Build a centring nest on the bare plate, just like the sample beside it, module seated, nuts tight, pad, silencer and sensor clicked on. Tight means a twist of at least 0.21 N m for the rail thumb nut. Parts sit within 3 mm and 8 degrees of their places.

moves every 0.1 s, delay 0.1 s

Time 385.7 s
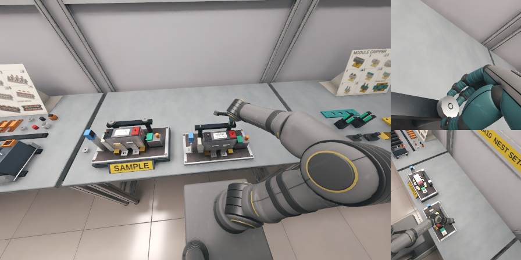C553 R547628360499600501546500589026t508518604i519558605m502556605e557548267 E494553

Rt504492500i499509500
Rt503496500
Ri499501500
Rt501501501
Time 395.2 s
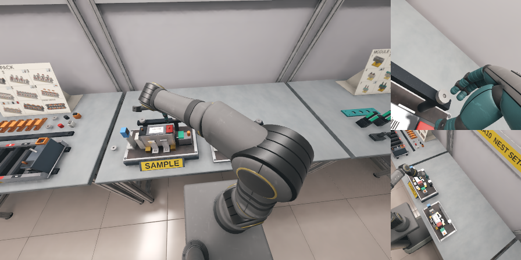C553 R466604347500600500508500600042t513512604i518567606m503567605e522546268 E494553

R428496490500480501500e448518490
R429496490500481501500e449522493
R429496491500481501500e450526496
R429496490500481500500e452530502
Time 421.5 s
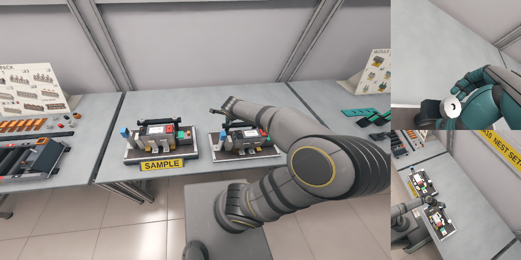C553 R543628359498600497535503594040t513513604i518566605m503565605e559549267 E494553

R500500500502431501500
R500501500502431501500
R501501500501430502500
R500502500501430502500
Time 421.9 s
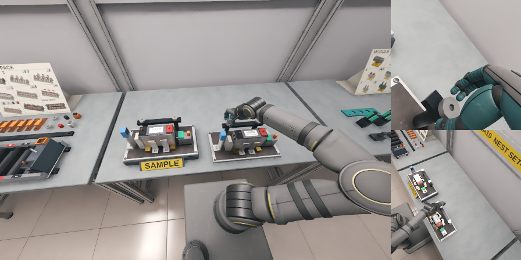C553 R543627359499600498458501591040t513513604i518566605m503565605e590572267 E494553

R500502500501429502500
R499502500502429502500
R500501499502429502500e500547557
R500501499501429502500
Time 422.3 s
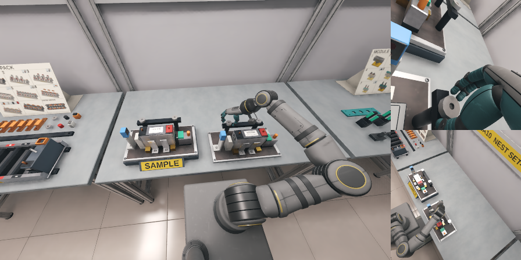C553 R543628359498600498406499533040t513513604i518566605m503565605e598594282 E494553

R500500499501430501500
R500500500501430501500
R501499500501430501500e465492552
R501499500501430501500e459476547
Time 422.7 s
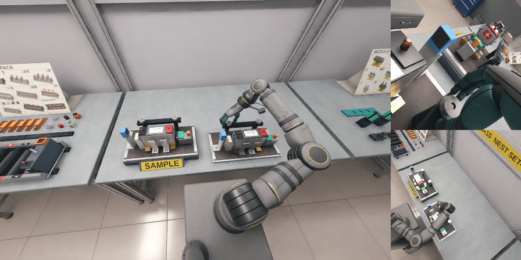C553 R543629358498600498411497455040t513513604i518566605m503565605e590599301 E494553

R501498500502430500500e455460537
R500497501502432500500e448444526
R501496501501450500500e456450514
R501495501501472500500
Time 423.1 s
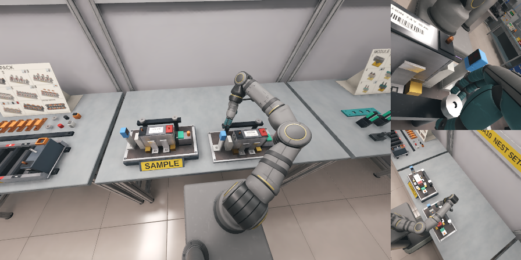C553 R543629358498600498465497406040t513513604i518566605m503565605e575585311 E494553

R502496500
hold
hold
hold
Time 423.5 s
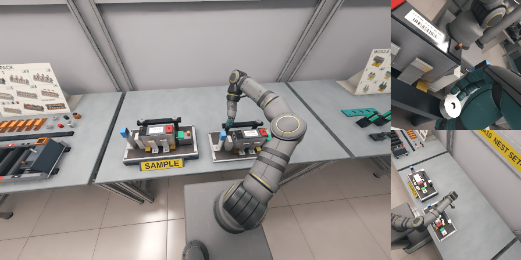C553 R544628358498600498474498403040t513513604i518566605m503565605e572581311 E494553

Rt500505500i500495500m500495500
hold
Rm500495500
Rt500504500i500496500m500495500
Ri500496500m500495500
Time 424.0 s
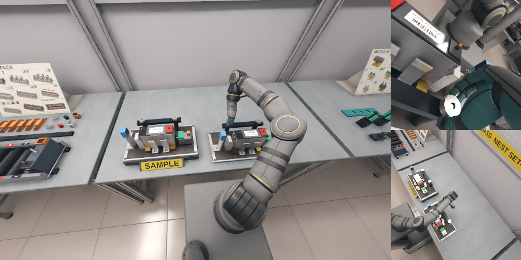C553 R544628358498600499474498403031t513517604i518561605m503560605e572581311 E494553

Rt500503500i500496500m500495500
Rt500503500i500496500m500495500
Rt500499500i500496500m500500499
Rt500502500i500499500m500499499
Rt501509498i500496499m500497499
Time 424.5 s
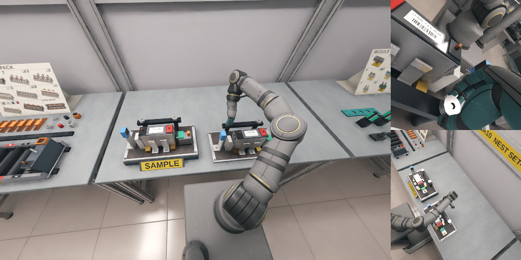C553 R544628358498600499474498404024t513520604i518557605m503556605e572581311 E494553

Rt501516496i500492497m500494498
hold
R500500500500503500500t501511497i500493498
R500500500499511500500m501495499e500493496
R500500500499524500500
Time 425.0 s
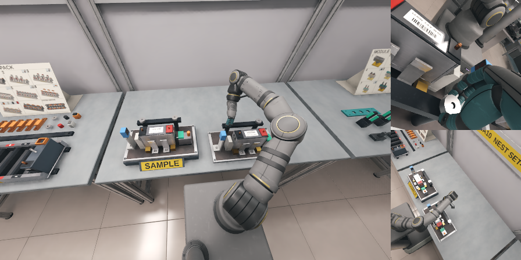C553 R544628358498600498470498405022t513521604i518557605m503555605e572580311 E494553

R500500500499542499500
R500500500499557499500
R500500500499566499500t502513497i499492498
R499500500498569499500t502515496i499491498m500495498
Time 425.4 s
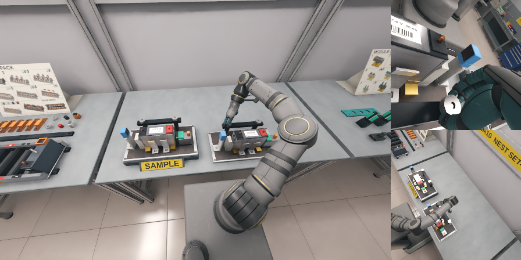C553 R543629358499600499425498434022t512521604i518556605m504555605e577575302 E494553

R499499500498570500500t503517496i499490498m500494498
R499499500498570500500
R499499501499570500500
R499499501499570500500
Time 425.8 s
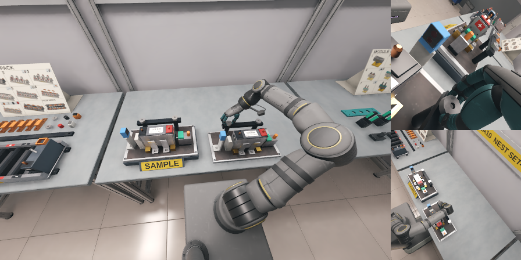C553 R543628359498600498400499508022t512521604i518555605m504554605e578564285 E494553

R499499501499570499500
R499499501499570499500
R499499501499569499500e431464465
R500500501499566499500e435474473
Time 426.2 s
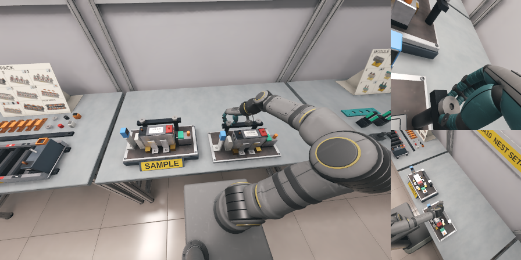C553 R543628359498600499436500577022t512520605i518555605m504554605e562550270 E494553

R500501501498559499500t504519494i499492497m500496498e447484481
R500501501499552500500
R499501501499547500500
R499501501499544500500
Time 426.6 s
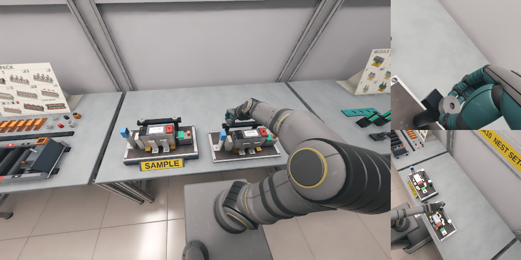C553 R544628359498600498494502600021t512521604i518556605m503554605e547545264 E494553

R498501501499542499500
R499500502499542499500t504517495
R499500502499549498500
R500500502499558498500
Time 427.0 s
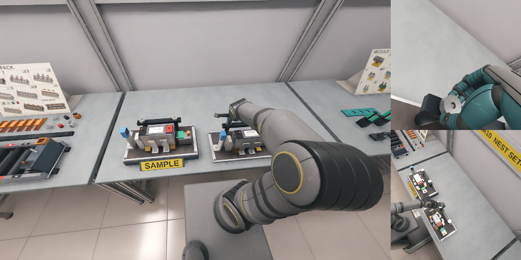C553 R543629359497600497542504591021t512522604i518556605m503555605e541545266 E494553

R500500502499566497500
R500500502499569497500e450508540
R500500501499570497500e431516543
R500498501499570497500
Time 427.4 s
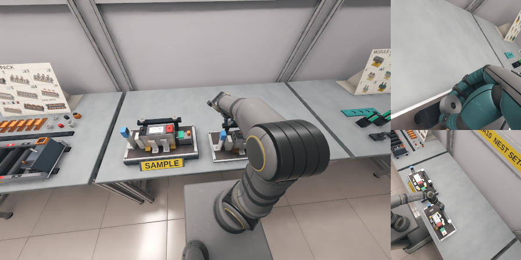C553 R544629359496600497593505537021t512521604i518556604m503554604e529546278 E494553

R500497502499571497500
R500498501499570497500
R500499501498570498500
R500499501498569499500
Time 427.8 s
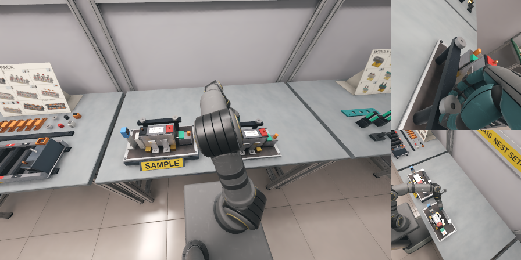C553 R544629359498600499591501458021t512521604i518556605m503554605e510558293 E494553

R500499501498569499500
R500499500498569499500e512534546
R500499500498569500500
R500499500498567500500
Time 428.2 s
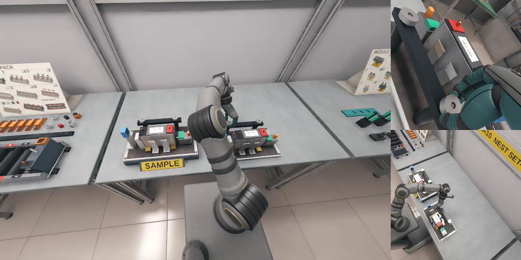C553 R544629359499600499534500406021t512522604i518556605m503555605e511570309 E494553

R501498500498550500500
hold
hold
hold
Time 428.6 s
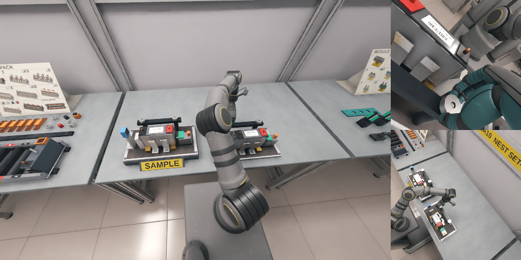C553 R544629359499600499492499400021t512522604i518557605m503555605e515573314 E494553

hold
Rt505516495i499489497
Rt503509498i500494498m500497499
Rt500501500i500499500m500499500
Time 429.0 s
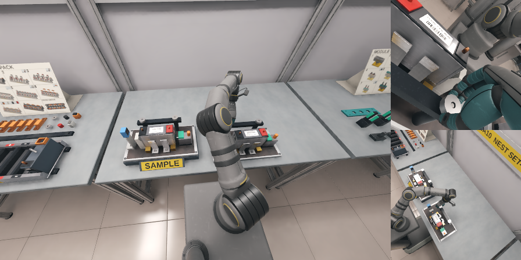C553 R544629359498600499491498400021t512522604i517557605m503555605e515574314 E494553

Rt500499500i500501500m500501500
Rt500498500i500501500m500502500
R500499500t500498500i500502500m500502500
Rt500498500i500503500m500503500
Rt501493500i500507500m500509500
Rt501494500
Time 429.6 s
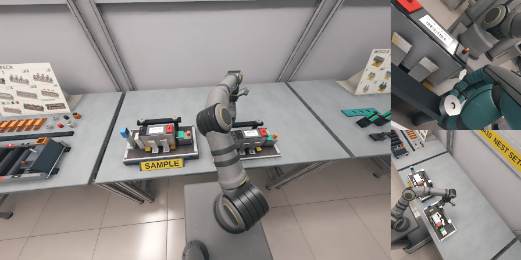C553 R544628359498600498491498400031t512517604i518561605m503560605e515574314 E494553

hold
hold
R501499500500497500500m501500500
R501499500500490501500e499496497
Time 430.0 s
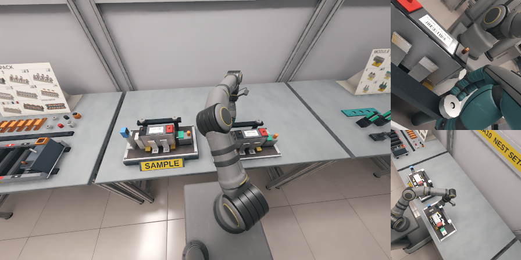C553 R544628359498600498492498400040t513513604i518565605m503566605e515574314 E494553

R501500500500476501500
R500500500501458501500
R500500501501444501500e481482474
R500499501501436501500
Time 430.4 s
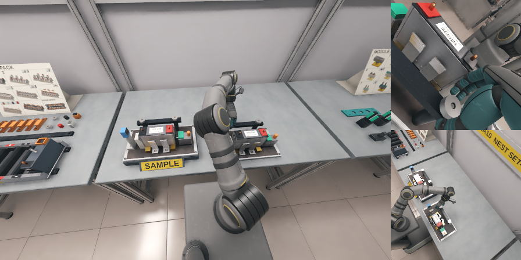C553 R544629358498600499530499405040t513513604i518566605m504566605e511571310 E494553

R501499501501432501500e486469457
R501499501502431500500
R500499501502430500500e504462447
R500499501502430500500
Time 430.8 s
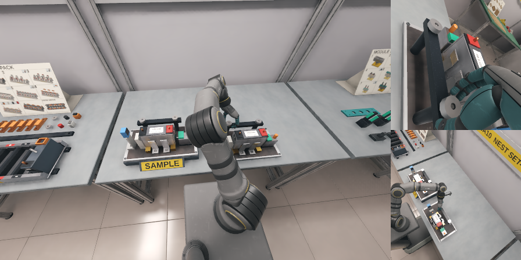C553 R544628359498600499588501453040t513513604i518566605m504565605e508560295 E494553

R499500501501430501500e533462447
R499500501501431501500
R499501501501431501500
R499502501501431501500
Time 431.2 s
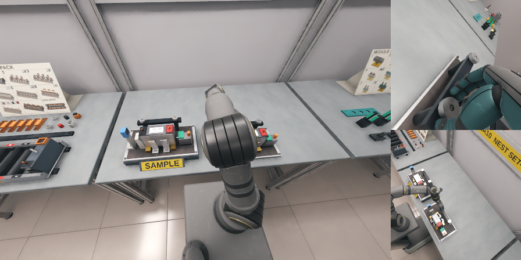C553 R544627359498600498596502529040t513513604i518566605m504565605e521548278 E494553

R498503500501431501500e603490466
R497503500501431502500
R498500501502432502500
R499498501503432502500
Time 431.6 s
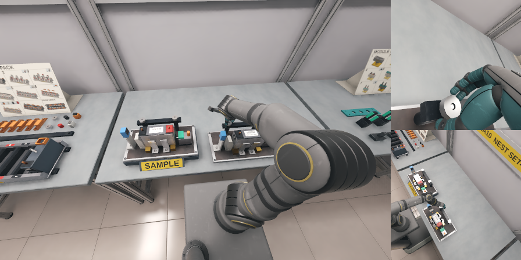C553 R543628359498600497546504589040t513513604i518566605m504565605e554547268 E494553

R500499500503432502500
R501500500503432501500
R501501500502432501500
R500502500502431501500
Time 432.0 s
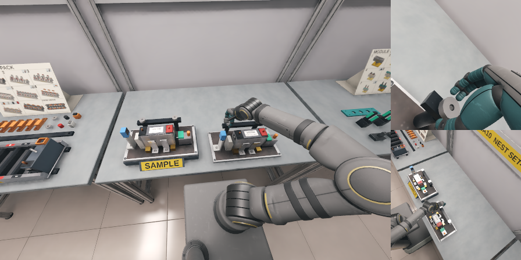C553 R543628359499600498471501596040t513513604i518566605m504565605e586566266 E494553

R500502500501431502500
R499502500501430502500
R500502500501430502500e511559553
R500501499501430502500
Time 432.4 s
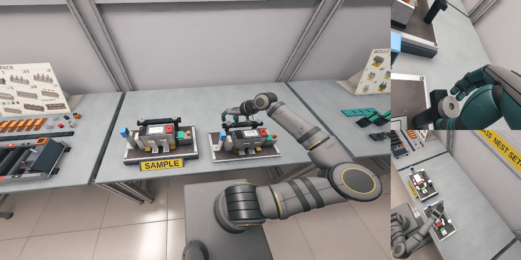C553 R543628359498600498412500547040t513513604i518566605m504565605e598591278 E494553

R500501499501431502500
R500500499501431501500e477518560
R500500500502431501500
R501499500502431501500e465490551
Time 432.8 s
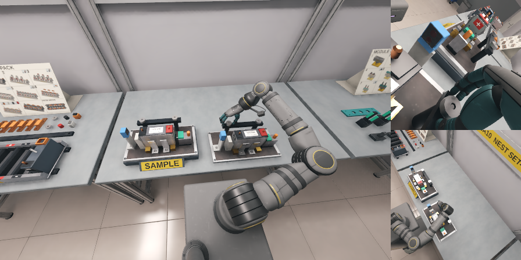C553 R543629358498600498404497471040t513513604i518566605m504565605e592600297 E494553

R501499500501431501500e459470543
R501498500501431500500e454456535
R500497501501441500500e456453524
R501496501501462500500
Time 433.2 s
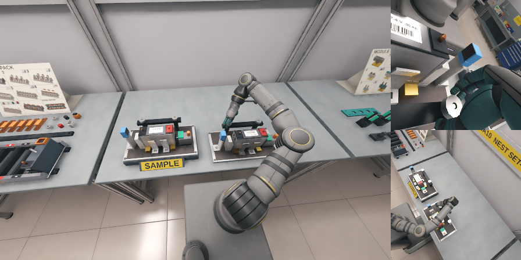C553 R543629358497600498452497413040t513513604i518566605m504565605e579589310 E494553

hold
hold
hold
hold
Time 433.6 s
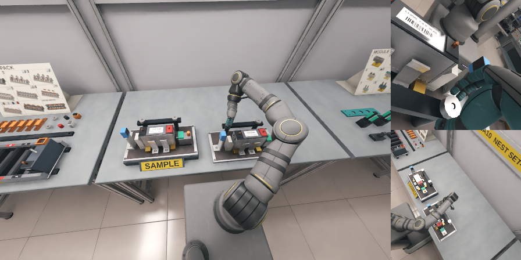C553 R544629358498600498466497406040t513513604i518566605m504565605e575585311 E494553

Rt500502500i500498500m500498500
Rt500505500i500495500m500495500
Rm500495500
Rt500504500i500496500m500495500
Rt500504500i500496500m500495500
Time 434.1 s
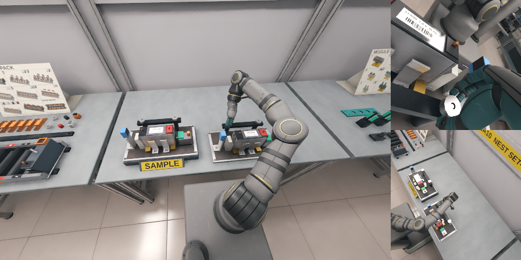C553 R544629358498600498466497406031t513517604i518561605m504560605e575585311 E494553

Ri500496500m500495500
Rt500501500i500496500m500495500
R500499500500499500500t500498500i500496500m500495500
Ri500496500m500499500
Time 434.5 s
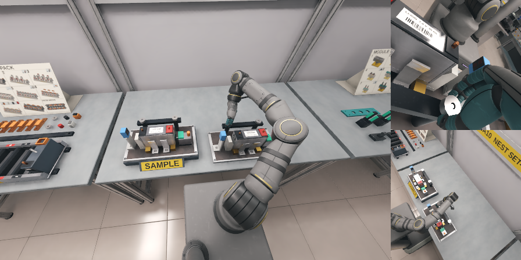C553 R544629358498600498466497406026t513518604i518557605m504556606e575585311 E494553

Rt500504500i500499500m500499499
R500500501t500512498i500495498m500497498
Rt501517496i500492497m500494497
R500500500500501500500t501512497i500493498m500495498
R500500500500507500500i499492498m500494498e500492495
R500500500500516500500i499492498e501487491
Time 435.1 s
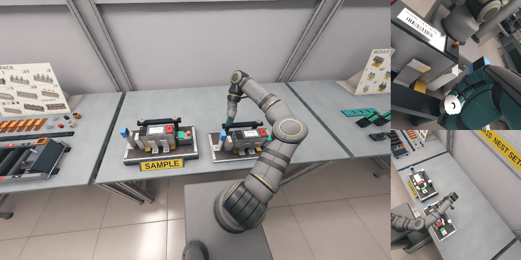C553 R544629358498600498466497406023t513520604i518556605m504555605e575585311 E494553

R500501500500534499500
R499500500499551499500
R499500500499562499500t501513497
R499500501498568500500t501515497i500491498
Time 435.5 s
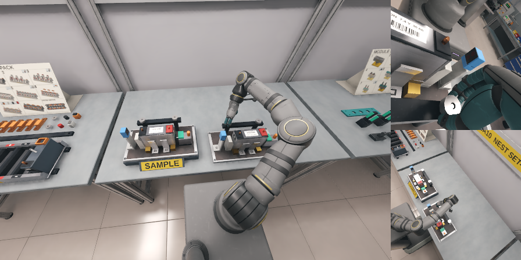C553 R543629358499600499432498427023t513519604i518555605m504554605e579579303 E494553

R499500501498569500500t501517496i500490497m500494498
R499500501498570500500t501518495
R499500501499570500500
R499500501499570500500t501516496i499492498
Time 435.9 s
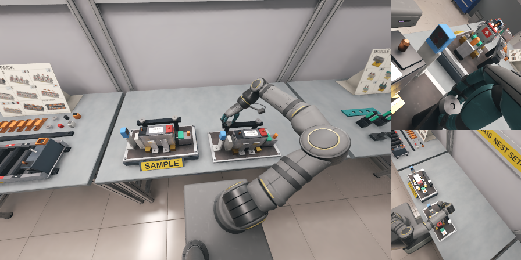C553 R543629359499600498400499496022t512519604i518554605m503554605e582568285 E494553

R499499502499570500500t502518495i499491497
R499499502499569499500
R500498502499569499500
R501499502499569499500e422461473
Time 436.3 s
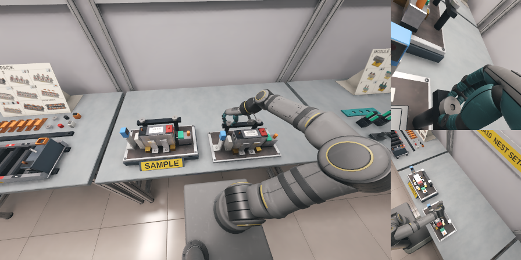C553 R543628359498600498428500569022t512519604i518554605m503554605e568553269 E494553

R501500502499563499500e429473482
R501502502499555499500
R501501502499549500500
R501501501499546500500t502515496i499492498
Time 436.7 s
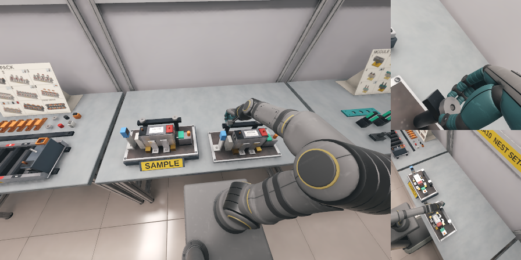C553 R543628359499600498489502599021t512520604i518554605m503555605e547545264 E494553

R500501501499546500500t502513497i499494498m501494498
R501501501500547500500t502512497
R501501501500553499500t502514497i499492498
R501501501499560499500t502515496i499491497m500492497
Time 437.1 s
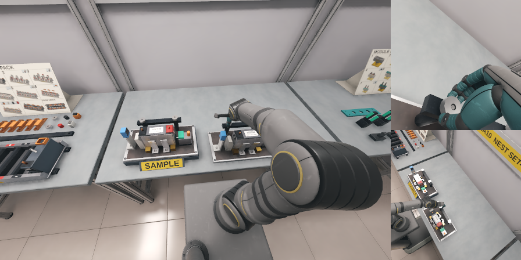C553 R543629359497600497540504591022t513521604i518555605m504555605e541545267 E494553

R501501501499566498500t502516495i499490497e463504536
R502501500499570498500e444510541
R501500499499571497500t502517495i500491498e428520542
R500499499499571497500
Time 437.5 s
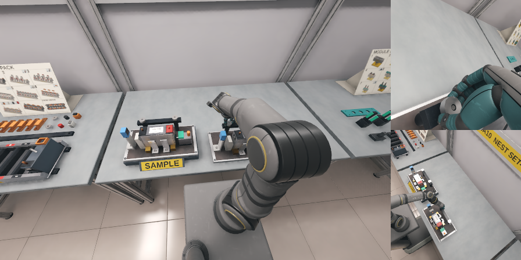C553 R544629360497600498591504540021t513520604i517553604m503554604e526547279 E494553

R499499499499570498500i500493498m500495499
R499500499498570499500
R499500499498569500500
R499500499498569500500
